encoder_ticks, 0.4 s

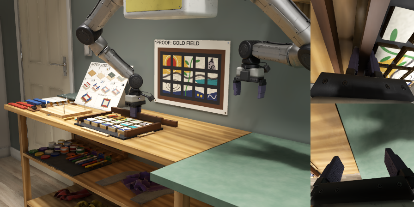R joints 22 44 -65 126 38 -93 70, 290 -172 218, 0 0 -100, 0 -100 0, 94. L joints -2 61 -54 94 43 -46 -53, 238 433 45, 0 0 -100, -100 2 0, 18. Torso joints 684. Base. Camera -960 -847 446, 71 68 -19, 69 -72 0
2297,2544,1307,3486,2475,987,2845,94,2029,2747,1436,3115,2542,1521,1444,18,684,0,0,2048

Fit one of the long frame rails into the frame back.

2297,2544,1307,3486,2475,988,2845,94,2027,2744,1435,3113,2539,1523,1446,0,684,0,0,2048
